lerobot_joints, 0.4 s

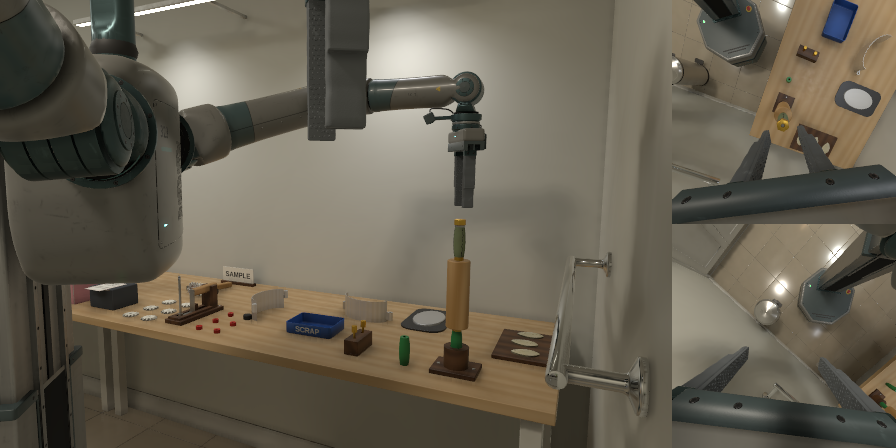R joints 5 111 29 130 -51 100 -132, 327 -408 528, 0 0 -100, 0 100 0, 128. L joints 111 34 -109 67 -72 90 -155, 731 309 414, 0 0 -100, 9 100 0, 50. Torso joints 782. Base. Camera 280 -780 491, 13 98 -11, 99 -14 0
{"right_j1.pos": 5.1, "right_j2.pos": 111.3, "right_j3.pos": 28.9, "right_j4.pos": 129.7, "right_j5.pos": -51.3, "right_j6.pos": 100.0, "right_j7.pos": -132.2, "right_grip.pos": 100, "left_j1.pos": 111.1, "left_j2.pos": 34.1, "left_j3.pos": -108.9, "left_j4.pos": 67.4, "left_j5.pos": -71.6, "left_j6.pos": 90.5, "left_j7.pos": -154.7, "left_grip.pos": 39, "t1.pos": 781.7, "forward.pos": 0.0, "left.pos": 0.0, "turn_left.pos": 0.0}

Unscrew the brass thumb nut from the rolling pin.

{"right_j1.pos": 5.1, "right_j2.pos": 111.3, "right_j3.pos": 28.9, "right_j4.pos": 129.7, "right_j5.pos": -51.3, "right_j6.pos": 100.0, "right_j7.pos": -132.2, "right_grip.pos": 100, "left_j1.pos": 110.7, "left_j2.pos": 34.9, "left_j3.pos": -109.1, "left_j4.pos": 69.3, "left_j5.pos": -72.0, "left_j6.pos": 89.6, "left_j7.pos": -153.3, "left_grip.pos": 36, "t1.pos": 781.7, "forward.pos": 0.0, "left.pos": 0.2, "turn_left.pos": 0.0}
